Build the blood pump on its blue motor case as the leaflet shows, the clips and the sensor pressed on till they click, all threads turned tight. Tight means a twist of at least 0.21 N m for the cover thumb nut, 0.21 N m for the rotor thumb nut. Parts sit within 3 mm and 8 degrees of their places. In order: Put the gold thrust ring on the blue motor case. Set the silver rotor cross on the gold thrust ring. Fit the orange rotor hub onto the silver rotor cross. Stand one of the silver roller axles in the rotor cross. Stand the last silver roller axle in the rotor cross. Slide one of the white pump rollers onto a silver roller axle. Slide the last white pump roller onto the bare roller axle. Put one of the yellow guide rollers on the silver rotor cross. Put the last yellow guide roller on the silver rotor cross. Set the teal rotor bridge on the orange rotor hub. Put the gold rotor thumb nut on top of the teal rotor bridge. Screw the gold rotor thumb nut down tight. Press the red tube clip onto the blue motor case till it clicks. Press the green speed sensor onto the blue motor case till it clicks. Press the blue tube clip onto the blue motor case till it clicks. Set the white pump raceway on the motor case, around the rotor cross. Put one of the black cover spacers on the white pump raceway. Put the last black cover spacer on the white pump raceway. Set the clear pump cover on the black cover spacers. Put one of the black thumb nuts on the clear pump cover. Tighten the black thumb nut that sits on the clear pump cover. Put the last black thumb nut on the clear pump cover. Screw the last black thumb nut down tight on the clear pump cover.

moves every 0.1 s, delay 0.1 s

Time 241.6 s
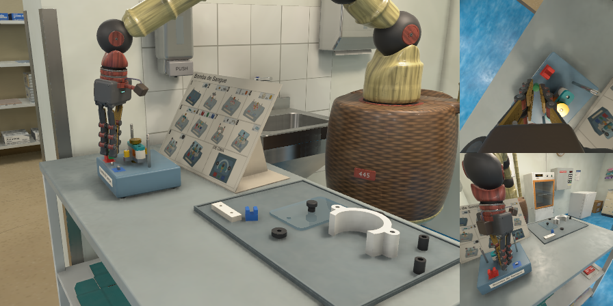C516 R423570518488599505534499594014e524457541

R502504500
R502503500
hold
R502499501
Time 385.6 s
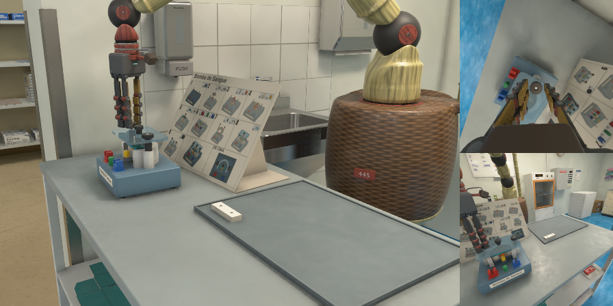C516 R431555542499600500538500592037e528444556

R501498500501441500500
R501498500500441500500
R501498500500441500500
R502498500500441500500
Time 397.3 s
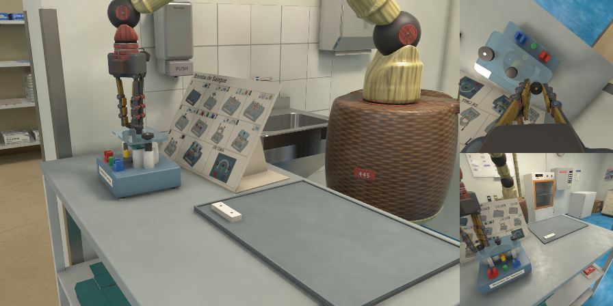C516 R431555542499600500407499536027e527444556

R503498501500560500500
R503498501500559500500
R503498501500559500500
R503498501500559500500
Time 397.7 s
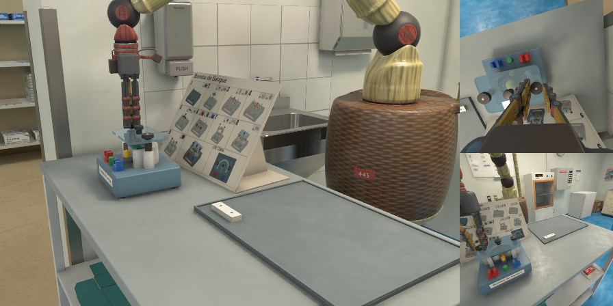C516 R431555542499600500465499594027e528444556

R503498501500560500500
R503498501500560500500
R503498500500559501500
R503498500500559501500
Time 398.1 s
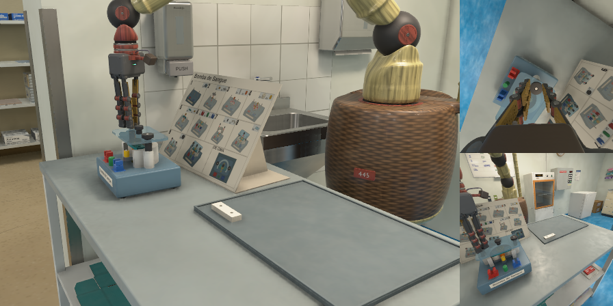C516 R431555542500600501555500583027e527444556

R503498500500559501500
R503498500499560500500
R503498500499560501500
R502498500500559501500
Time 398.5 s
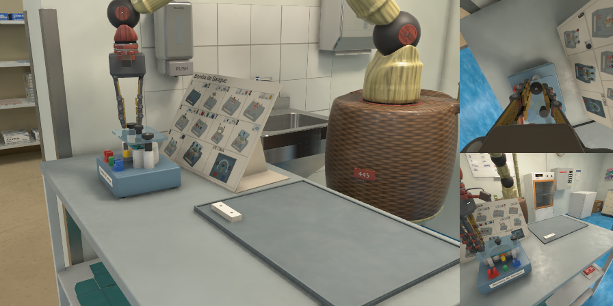C516 R431555542500600501599500515027e527444556

R502498500500559500500
R502498500500559500500
R502498500500559501500
R502498500500555501500
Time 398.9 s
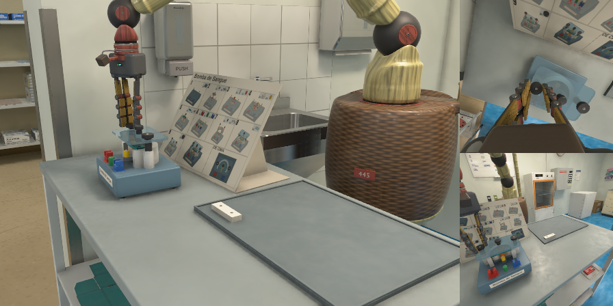C516 R431556542500600501578500437027e527444556

R501498500500536500500
R501498500500515500500
hold
hold
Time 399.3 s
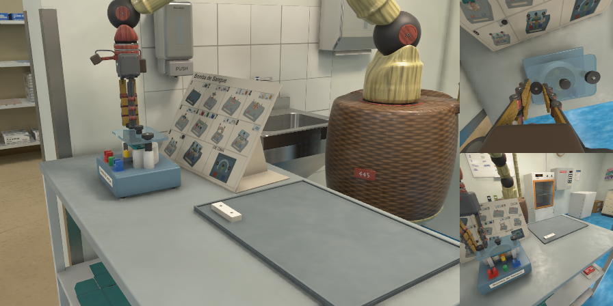C516 R431556542500600500535501406027e527444556

R501498500500500500510
hold
hold
hold
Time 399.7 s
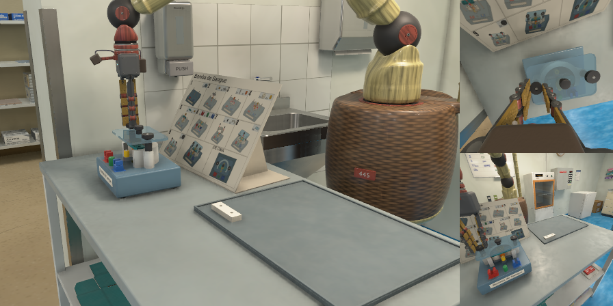C516 R431556542500600500535500406027e527445556

hold
hold
R503497501500496501500
R503497501500477501500
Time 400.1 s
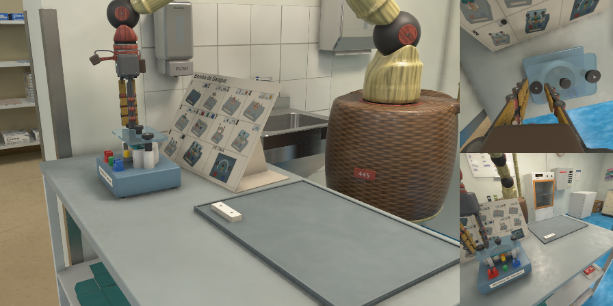C516 R431556542500600501535501406037e527445556

R502498500500455500500
R501499500500443500500
R501499500500441500500
R502498501500441500500
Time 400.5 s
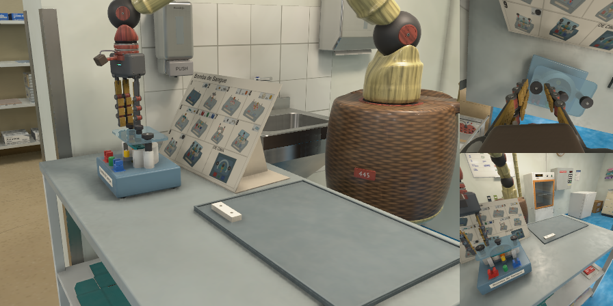C516 R431556542499600500583501444037e527444556

R502497501500441500500
R502497501501441500500
R502498500501441500500
R502498500500441500500
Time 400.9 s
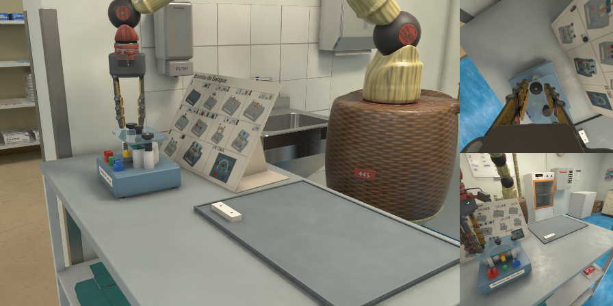C516 R431556542499600501599501514037e528444556

R502498500500441500500
R501498501500441500500
R501498500501441500500
R501498501501441500500
